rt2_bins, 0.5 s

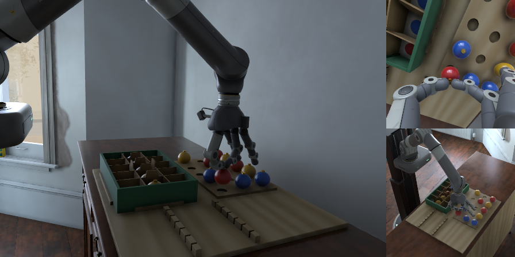R 659 -160 1039, 0 0 -100, 92 39 0, 3, tips 0 -15 158, 30 113 166, 0 11 160, -30 114 165. Base. Camera 261 -821 1277, 40 90 -17, 91 -40 5

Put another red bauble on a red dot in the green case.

0 114 128 161 128 128 140 255 128 128 128 128 128 128 128 128 128 128 126 129 128 128 128
